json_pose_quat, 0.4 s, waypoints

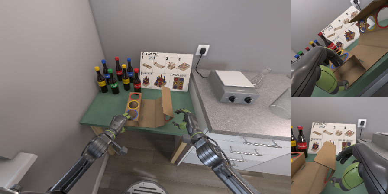R 445 -121 140, 55 52 -65, 83 -28 47, 44, tips 15 17 124, 24 76 125, 6 76 125, -10 40 66, -22 39 60. L 429 150 67, 55 -15 -82, -79 23 -57, 44, tips 15 -17 124, 24 -76 125, 7 -76 126, -10 -40 66, -21 -39 60. Base. Head 6 45. Camera 99 7 626, 71 8 -70, 11 -99 0
{"right": {"position": [0.445, -0.121, 0.140], "rotation": [0.018, -0.684, -0.599, -0.417], "gripper": 0.044, "thumb": [0.015, 0.017, 0.124], "index": [0.024, 0.076, 0.125], "middle": [0.006, 0.076, 0.125], "ring": [-0.010, 0.040, 0.066], "little": [-0.022, 0.039, 0.060]}, "left": {"position": [0.429, 0.150, 0.067], "rotation": [0.182, -0.574, 0.762, -0.238], "gripper": 0.044, "thumb": [0.015, -0.017, 0.124], "index": [0.024, -0.076, 0.125], "middle": [0.007, -0.076, 0.126], "ring": [-0.010, -0.040, 0.066], "little": [-0.021, -0.039, 0.060]}, "base": [0.000, 0.000, 0.000], "head": [0.106, 0.784]}

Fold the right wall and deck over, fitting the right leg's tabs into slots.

{"right": {"position": [0.445, -0.114, 0.127], "rotation": [0.016, -0.684, -0.600, -0.414], "middle": [0.006, 0.076, 0.126], "little": [-0.021, 0.039, 0.060]}, "left": {"position": [0.429, 0.152, 0.056], "rotation": [0.170, -0.580, 0.763, -0.227], "gripper": 0.040, "thumb": [0.015, -0.018, 0.125], "index": [0.023, -0.071, 0.125], "middle": [0.006, -0.074, 0.126]}, "base": [0.001, 0.000, 0.000]}
